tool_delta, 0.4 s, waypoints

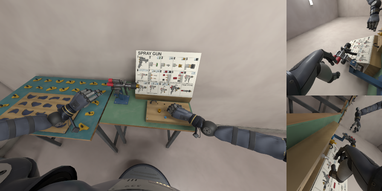R 198 506 372, -8 20 98, -100 0 -8, 8, tips 18 30 107, 18 64 108, 6 44 74, -10 40 66, -21 39 60. L -261 406 374, 49 26 84, -61 78 12, 30, tips 15 -25 125, 24 -70 125, 6 -69 126, -10 -40 66, -21 -40 59. Base. Camera 1394, 0 74 67, 100 0 0

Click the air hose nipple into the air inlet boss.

R517502504500501500499t500500500i500499499m500500500r500500501l501500499 L500500500500500500499t500500500m500500500r500500500l500500500 B500500500
